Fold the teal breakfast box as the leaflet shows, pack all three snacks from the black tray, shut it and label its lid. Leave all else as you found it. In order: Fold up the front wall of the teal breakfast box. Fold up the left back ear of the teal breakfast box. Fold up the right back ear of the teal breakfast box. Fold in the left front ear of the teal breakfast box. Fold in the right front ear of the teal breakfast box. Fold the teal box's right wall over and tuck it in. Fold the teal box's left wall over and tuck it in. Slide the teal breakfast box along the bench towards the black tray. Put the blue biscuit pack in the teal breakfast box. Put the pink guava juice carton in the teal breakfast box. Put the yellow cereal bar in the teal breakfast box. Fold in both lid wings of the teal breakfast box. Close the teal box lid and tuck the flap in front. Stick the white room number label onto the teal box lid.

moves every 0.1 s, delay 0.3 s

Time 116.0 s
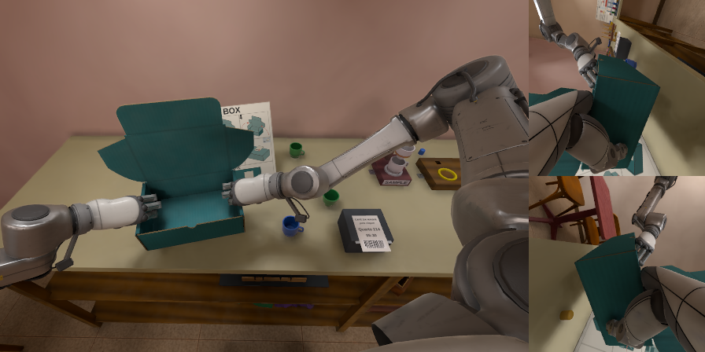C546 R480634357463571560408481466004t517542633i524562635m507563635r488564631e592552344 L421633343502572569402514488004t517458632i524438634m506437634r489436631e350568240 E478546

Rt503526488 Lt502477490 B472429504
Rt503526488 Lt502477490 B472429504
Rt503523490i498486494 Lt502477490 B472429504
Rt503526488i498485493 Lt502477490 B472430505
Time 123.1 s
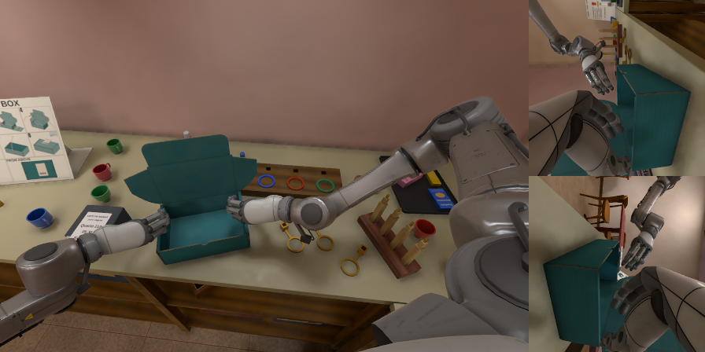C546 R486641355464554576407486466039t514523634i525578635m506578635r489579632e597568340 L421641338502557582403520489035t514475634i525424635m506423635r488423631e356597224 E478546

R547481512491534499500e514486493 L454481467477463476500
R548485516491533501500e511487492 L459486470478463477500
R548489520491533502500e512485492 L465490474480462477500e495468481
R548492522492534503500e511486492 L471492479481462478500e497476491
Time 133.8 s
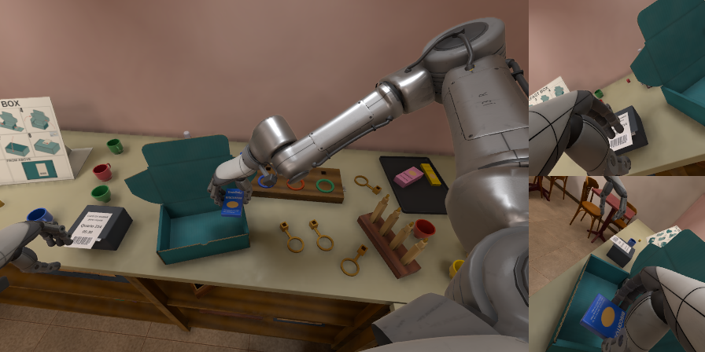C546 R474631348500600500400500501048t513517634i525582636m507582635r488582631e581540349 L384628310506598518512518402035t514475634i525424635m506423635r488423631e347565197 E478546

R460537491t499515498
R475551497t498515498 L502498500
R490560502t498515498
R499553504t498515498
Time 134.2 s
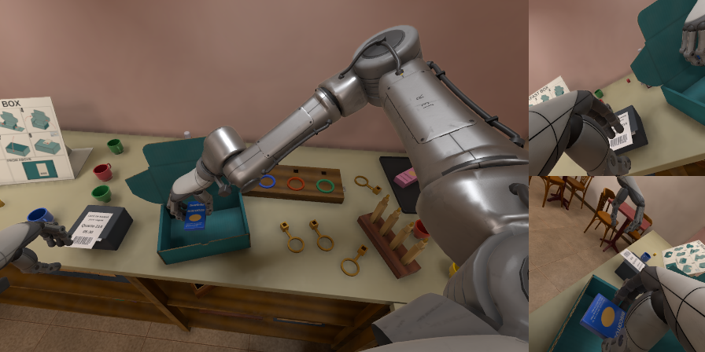C546 R452635342501600500400501490048t513517634i525582636m507582635r488582631e555544354 L384628310506598518512518402035t514475634i525424635m506423635r488423631e347565197 E478546

R502537502t498515498
R502522500t498515498
R502512500t498515498
R502506500t498515498i500492499
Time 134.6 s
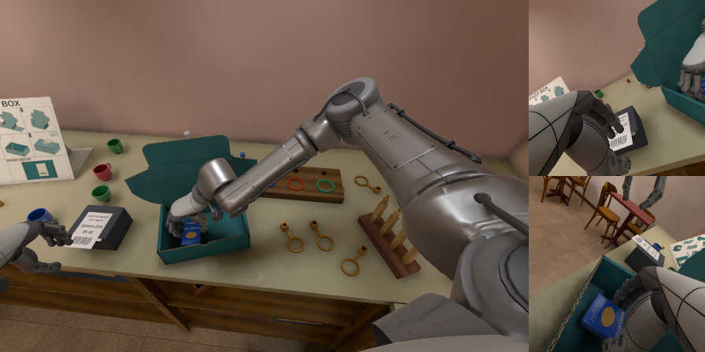C546 R445658342501600500400501491048t513517634i525582636m507582635r488582631e546565353 L384628310506598518512518402035t514475634i525424635m506423635r488423631e347565197 E478546

Rt498515498
Rt498515498
Rt498515498
Rt498515498
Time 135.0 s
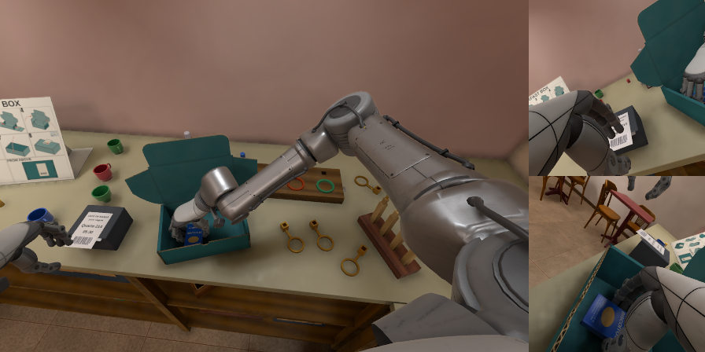C546 R445665342500600500400500491048t513517634i525582636m507582635r488582631e546572352 L384628310506598519512518402035t514475634i525424635m506423635r488423631e347565197 E478546

Rt498515498
Rt498515498
R503500500t498515498
Rt498515498m500496500
Rt498515498
Rt498515497
Rt498515497
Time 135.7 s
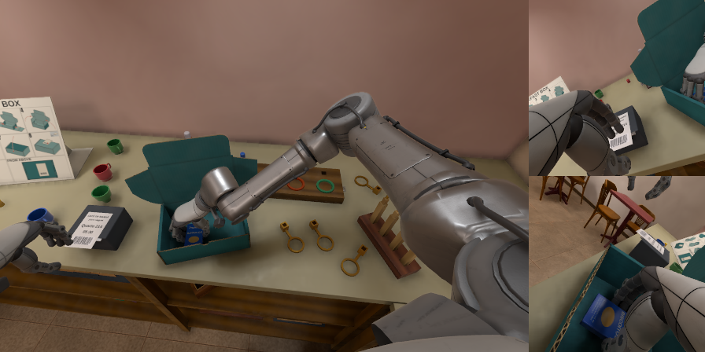C546 R445665343500600500400500491048t513517634i525582636m507582635r488582631e547572352 L384628310506598518512518402035t514475634i525424635m506423635r488423631e347565197 E478546

Rt498513498i500493499m500497499
Rt499505500i500497500m500499500r500499500
Rt500500501i500501500m500501500r500501500
Rt500499500
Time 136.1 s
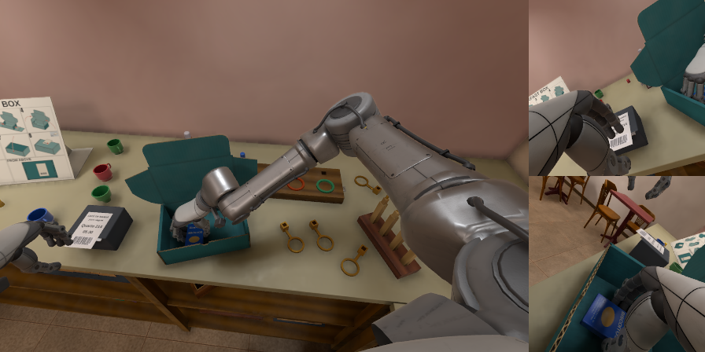C546 R445665343500600500400500491048t513517634i525582636m507582636r488582631e547572352 L384628310506598518512518402035t514475634i525424635m506423635r488423631e347565197 E478546

Ri500501500m500501500r500501500
Rt500500499i500501500m500501500r500501500
Rt500499500i500503500m500503500r500503500
Rt499496500i500507500m500507500r500506500
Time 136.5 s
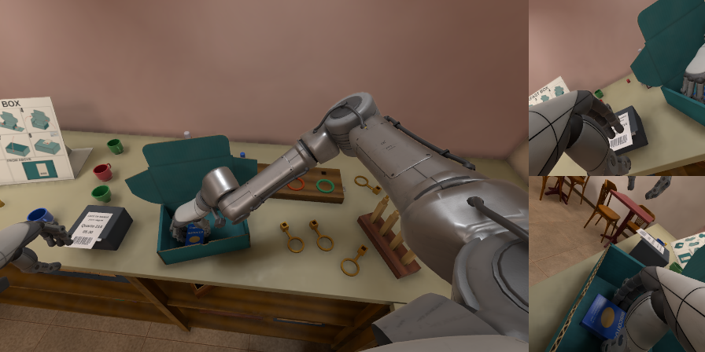C546 R445665343500600500400500491052t513515634i525583636m507583636r488583631e547572352 L384628310506598518512518402035t514475634i525424635m506423635r488423631e347565197 E478546

Rm500508500
Rt500499500i499504500
Ri499500500m500504500
R501498500
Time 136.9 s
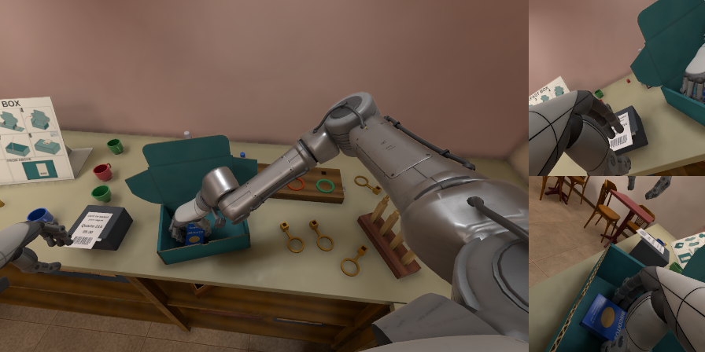C546 R445665343500600500400500491059t512512634i525588636m507587635r488587631e547572352 L384628310506598518512518402035t514475634i525424635m506423635r488423631e347565197 E478546

R501496499t500501500m499501500
R501476498m500498500
R502452497m500497500e503459507
R507439498e507445507
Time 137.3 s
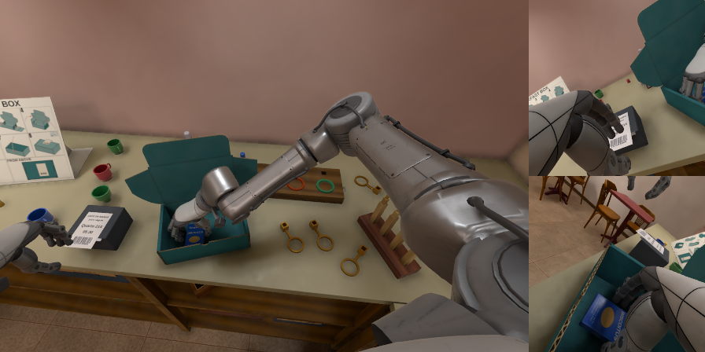C546 R445665343500600500400500491062t512512634i525589636m507592635r488589631e547572352 L384628310506598518512518402035t514475634i525424635m506423635r488423631e347565197 E478546

R514438499t500501500m500499500r500499500e513442504
R530449505500503500500e529453500
R546463510500508500500t500506500i500497500m500498500e549470496
R557478513501513501500t500501500i500498500e561490491
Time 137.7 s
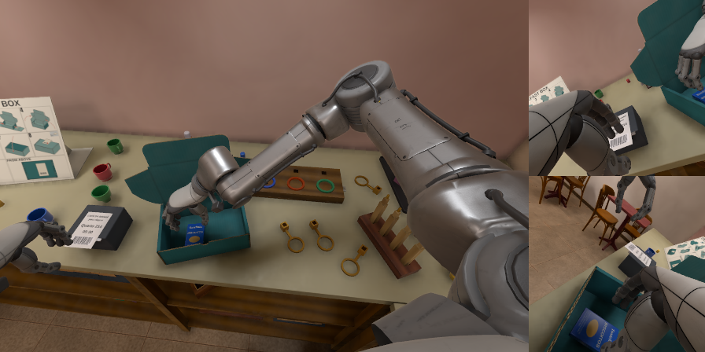C546 R447645342500600501400500491060t512513634i524589636m507590635r488589631e550558354 L384628310506598518512518402035t514475634i525424635m506423635r488423631e347565197 E478546

R562489515501516500500t500505500i500497500e563502486
R563494516502517500500t500498500i500501500e562505481
R562496516502517500500i500501500
R562496516502518500500
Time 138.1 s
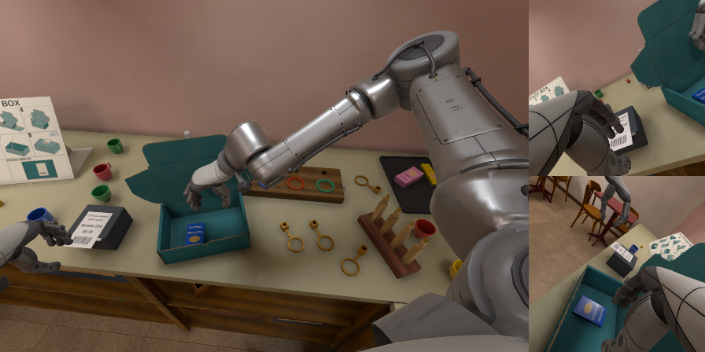C546 R467631347499600502400499506055t513516634i524587636m507588635r488588631e570545352 L384628310506598519512518402035t514475634i525424635m506423635r488423631e347565197 E478546

R563496516502518499500
R562496517502517499500
R561496519502517499500e541487468
R560496521502518499500
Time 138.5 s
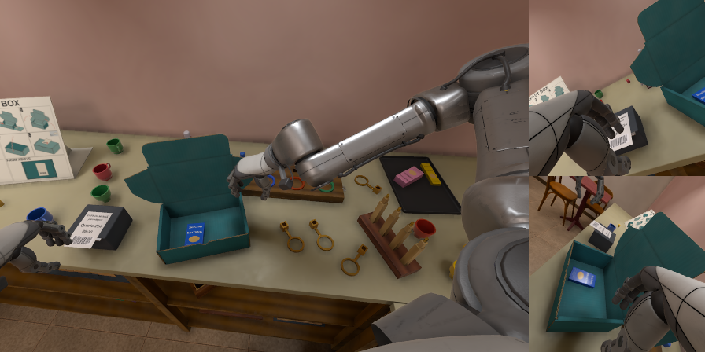C546 R493628354500600505405498532057t513514634i524588636m507588635r488588631e597546342 L384627310506598519512518402035t514475634i525424635m506423635r488423631e347564197 E478546

R559496522502518499500
R558496522502517499500
R558497523502517498500
R558497524502518498500
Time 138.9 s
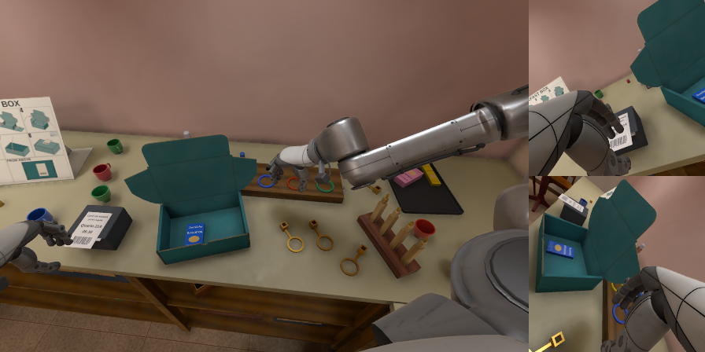C546 R519627363502600508417497555057t513514634i524588636m507588635r488588631e616542327 L384628310506598519512518402035t514475634i525424635m506423635r488423631e347564197 E478546

R558497524502518498500
R558496524502517498500
R558496524502517498500
R558499522501512499500
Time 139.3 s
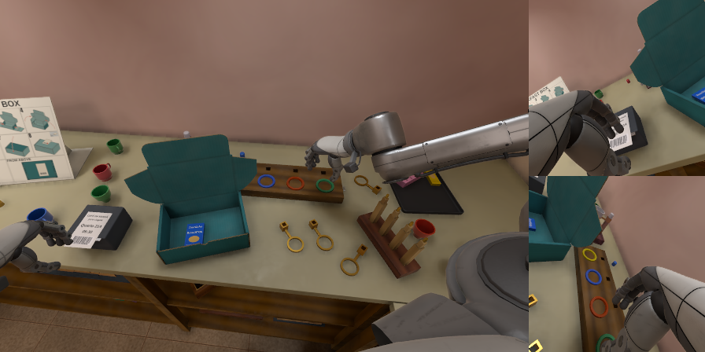C546 R545626374506599509434497575057t513514634i524588636m507588635r488588631e627537314 L384628310506598518512518402035t514475634i525424635m506423635r488423631e346565197 E478546

R559501521501505499500
R560504520
R560508517
R559512515
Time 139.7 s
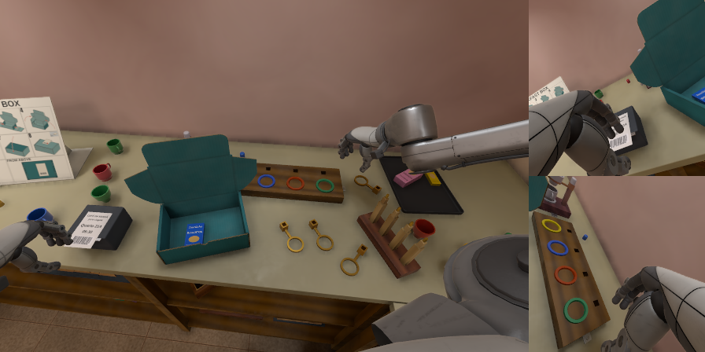C546 R567625383510599509450497586057t513514634i524588636m507588635r488588631e632532304 L384628310506598518512518402035t514475634i525424635m506423635r488423631e346565197 E478546

R560514513
R559515513
R559516512
R559515513
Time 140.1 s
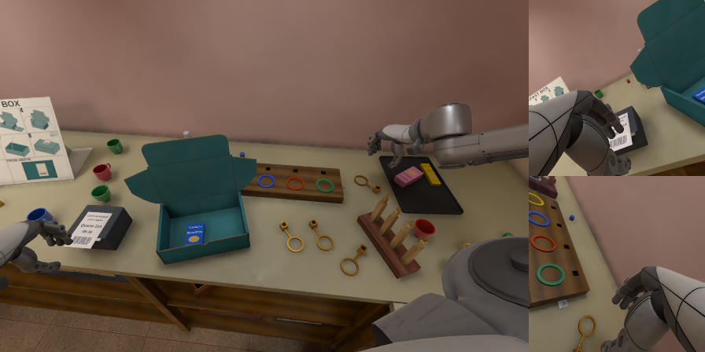C546 R593629391510599510450497587057t513514634i524588636m507588635r488588631e634530300 L384627310506598518512518402035t514475634i525424635m506423635r488423631e346565197 E478546

R560514514
R560514513
R559516510
R540510506
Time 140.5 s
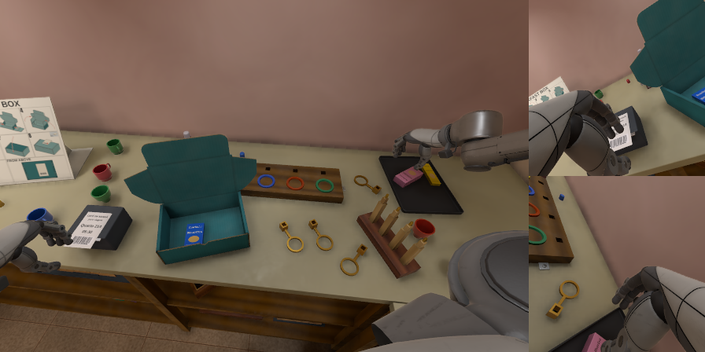C546 R619636397510599510451496587057t513514634i524588636m507588635r488588631e632532304 L384627310506598519512518402035t514475634i525424635m506423635r488423631e346565197 E478546

R515503502
R501499499
hold
hold
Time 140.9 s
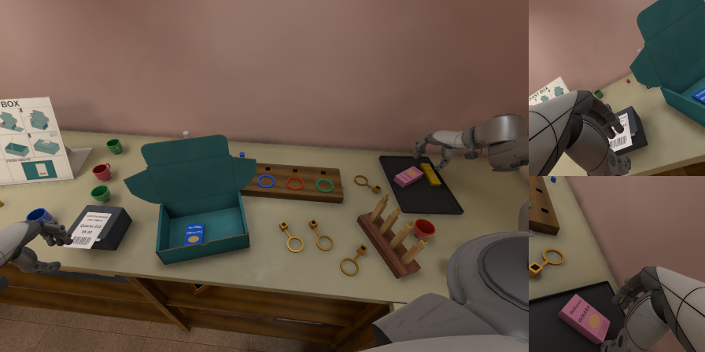C546 R642643402510599510450496587057t513514634i524588636m507588635r488588631e628539312 L384627310506598518512518402035t514475634i525424635m506423635r488423631e346565197 E478546

hold
hold
R499500498
hold
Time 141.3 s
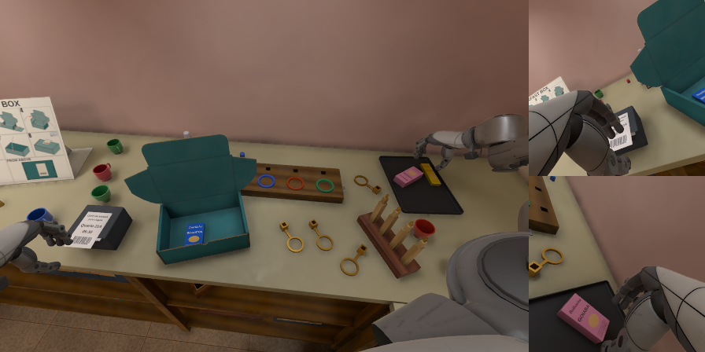C546 R642642402510599510451496587057t513514634i524588636m507588635r488588631e629540312 L384628310506598518512518402035t514475634i525424635m506423635r488423631e346565197 E478546

hold
hold
R490513503
R482527506
R483536506
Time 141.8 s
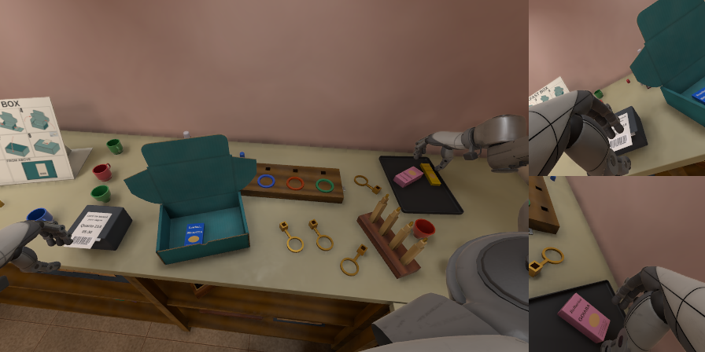C546 R642643402510599510451496587057t513514634i524588636m507588635r488588631e628540312 L384627310506598518512518402035t514475634i525424635m506423635r488423631e346565197 E478546

R490537503t500502500i500498500m500498500r500498500
R496530500i500499500m500499500r500497500
R499521499t500506499i500497499m500498499r500494500
R500511498t500502500i500498500m500497500r500498500
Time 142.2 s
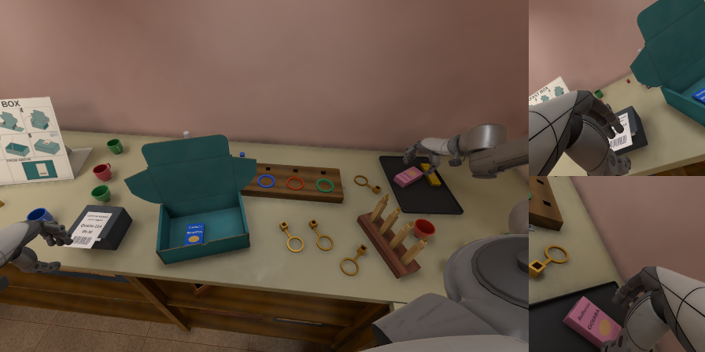C546 R637653404510599510451497587057t513514634i524588636m507588635r488588631e626547316 L384628310506598518512518402035t514475634i525424635m506423635r488423631e346565197 E478546

R499504499t501504500i500495500m500495500r500496500
R499500499t501504500i500495500r500495500
R499499499i500495500m500495500
Rt501504500i500495500m500495500r500495500
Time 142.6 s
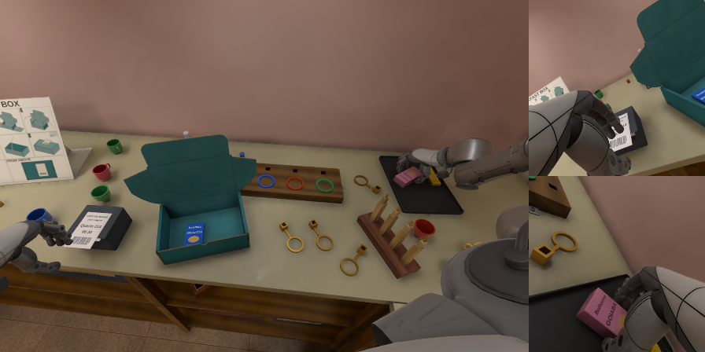C546 R636663404510599510451496587050t513518634i524585635m506585635r488584631e625555318 L384627310506598518512518402035t514475634i525424635m506423635r488423631e346565197 E478546

Rt500499500i501500500m500495500r500500499
Rt500502500i500499500m500500499r500499500
Rt501508499i500497499m500500499r500499500
Rt501515498i499493499m500498499
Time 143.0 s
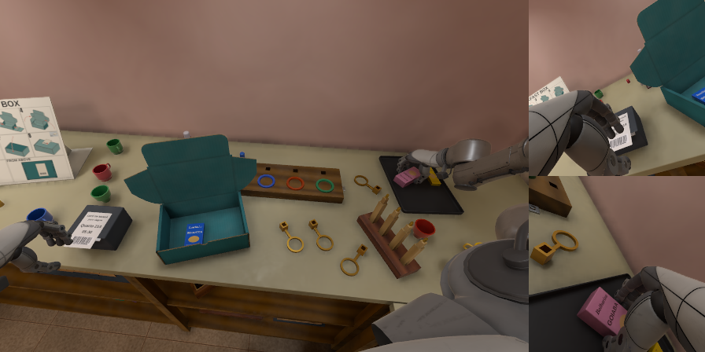C546 R636664405510599510451497587043t514521634i524580636m506580635r488580632e625555318 L384628310506598518512518402035t514475634i525424635m506423635r488423631e346565197 E478546

R499497499t501515497i499492498r500498499
R499492499t501514497i499491498m500495499r500497499
R499482499t501514497
R495464496t501513498i500491499
R491451494t501514498
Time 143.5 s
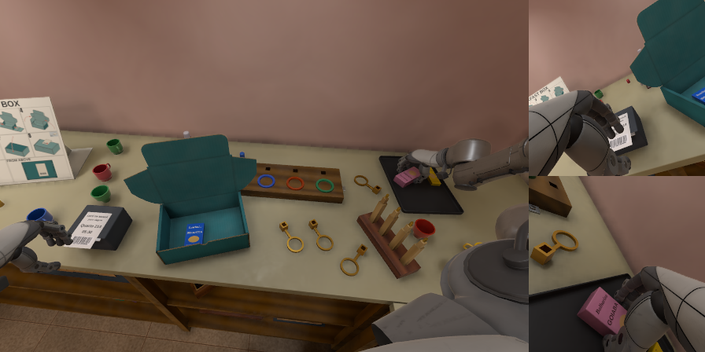C546 R636664405510599510451497587041t514522634i525579635m506580635r488579632e625555318 L384627310506598518512518402035t514475634i525424635m506423635r488423631e346565197 E478546

R492464494t501514498
R496486496500500501500t501514497
Rt501514497i499492498
Rt501514497
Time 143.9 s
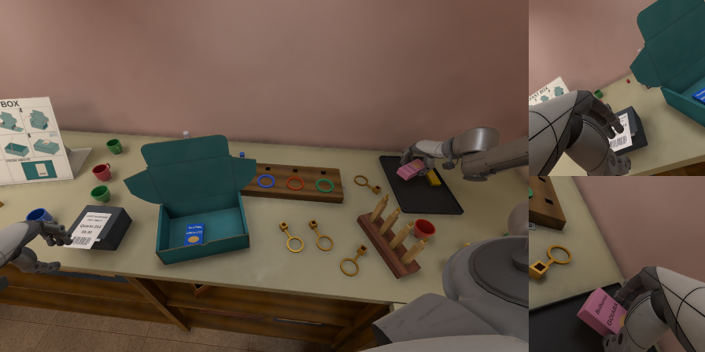C546 R634651404511599510451496587040t514522634i525578635m507579635r488579631e628544313 L384627310506598518512518402035t514475634i525424635m506423635r488423631e346565197 E478546

Rt501514497
Rt501514497
R499496498t501514498
R499496498t501514498
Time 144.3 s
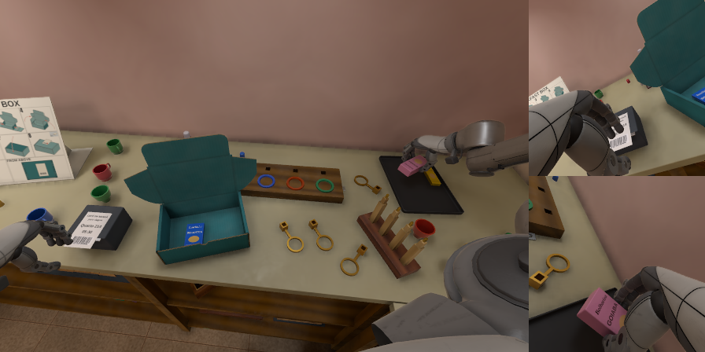C546 R633648403510599510451496587040t514522634i525578635m507579635r488579631e628542313 L384628310506598518512518402035t514475634i525424635m506423635r488423631e346565197 E478546

Rt501514498
Rt501515497
Rt501515497
Rt501515497
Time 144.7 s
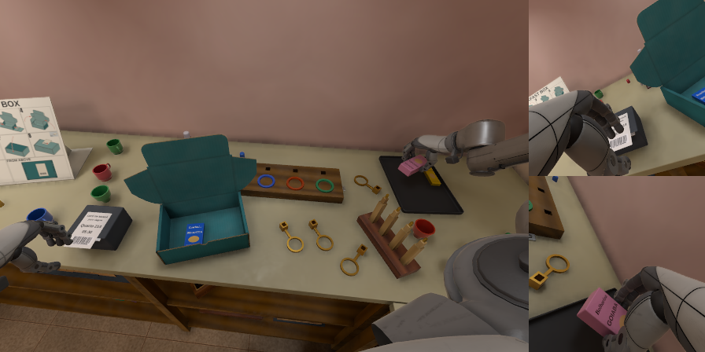C546 R633647403510599510451496587040t514522634i525578635m507579635r488579631e628542313 L384627310506598518512518402035t514475634i525424635m506423635r488423631e346565197 E478546

R488493495t500515497
R464483489t500515497
R447477484t500515497
R444475482t500515497
R445476482t500515497
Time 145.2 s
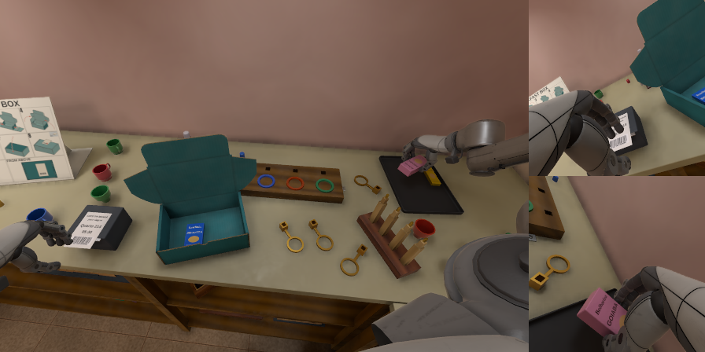C546 R631647403510599510451496587040t514522634i525578635m507579635r488579631e629540311 L384627310506598518512518402035t514475634i525424635m506423635r488423631e346565197 E478546

R444477482t500515497
R441476482500498501500t500515497
R439475481500493501500t500515497m500497500
R438478479500487501500t500515497
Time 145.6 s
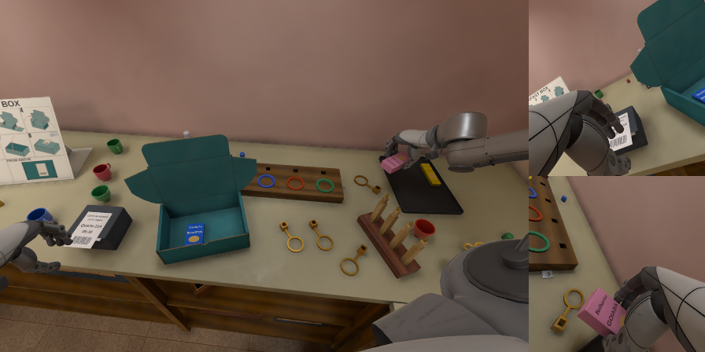C546 R609636397511599510451497587040t514522634i525578635m507579635r488579631e634535302 L384627310506598518512518402035t514475634i525424635m506423635r488423631e346565197 E478546

R439484477500483501500t500515497
R439490476499480500500t500515497m500496499
R439496475499479500500t500515497
R439500473500479501500t500515497
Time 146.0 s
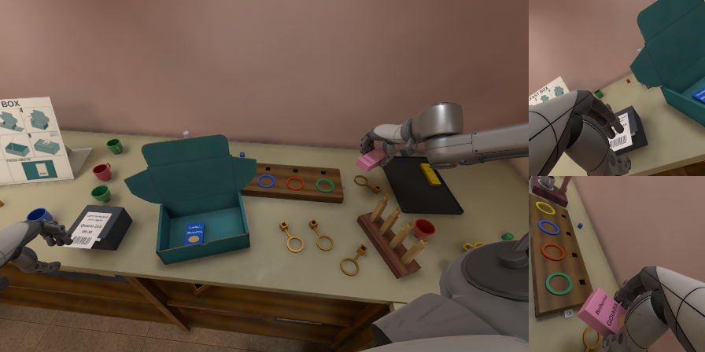C546 R583627389510599511443496582040t514522634i525578635m507579635r488579631e634531300 L384628310506598518512518402035t514475634i525424635m506423635r488423631e346565197 E478546

R439502473500479501500t500515497
R439502472499480501500t500515497
R439502472499480501500t500515497
R440503473500479500500t500515497
